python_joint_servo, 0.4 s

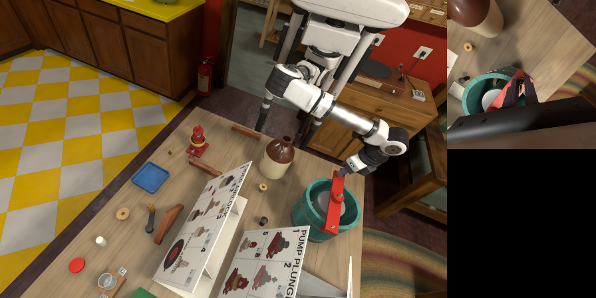R joints 25 106 -92 111 -69 91 37, 611 211 987, -12 -12 -99, -73 69 0, 13. Torso joints 661. Base. Camera 1208 -118 1613, -62 -14 -77, -35 93 11
arm.servo_j([0.438, 1.857, -1.597, 1.930, -1.206, 1.584, 0.653])
arm.gripper.move(0.013)
torso.move(0.661)
base.move(0.000, 0.000, 0.000)

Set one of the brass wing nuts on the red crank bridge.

arm.servo_j([0.488, 1.887, -1.629, 1.934, -1.129, 1.469, 1.178])
arm.gripper.move(0.046)
